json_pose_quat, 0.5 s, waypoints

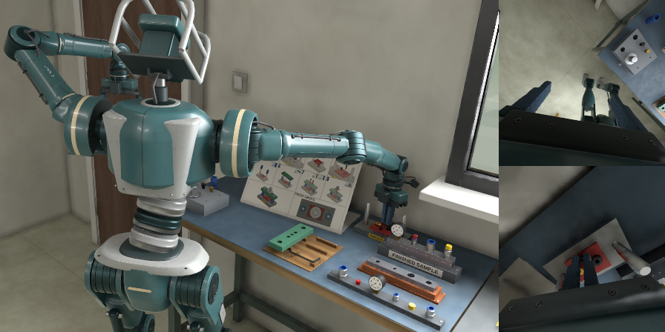R 417 -670 854, 0 0 -100, -78 -63 0, 8. L 365 268 1161, 0 0 -100, 0 -100 0, 110. Base. Camera -1137 -439 1597, 92 16 -36, 18 -98 5
{"right": {"position": [0.417, -0.670, 0.854], "rotation": [0.000, 0.902, -0.432, -0.001], "gripper": 0.008}, "left": {"position": [0.365, 0.268, 1.161], "rotation": [0.000, 1.000, 0.000, 0.000], "gripper": 0.110}, "base": [0.000, 0.000, 0.000]}

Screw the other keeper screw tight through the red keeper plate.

{"right": {"position": [0.417, -0.669, 0.850], "rotation": [-0.001, 0.823, -0.568, -0.002], "gripper": 0.000}}
